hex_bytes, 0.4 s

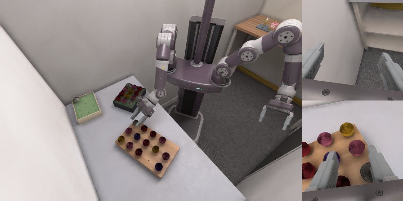R -131 769 486, -66 58 -48, -59 0 81, 52. L 607 729 420, -37 65 -66, -62 35 70, 94. Base. Camera 904, -4 77 64, 100 5 0

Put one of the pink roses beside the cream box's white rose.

68C38667F9667F36E97317FC7FE800800800800000800800800
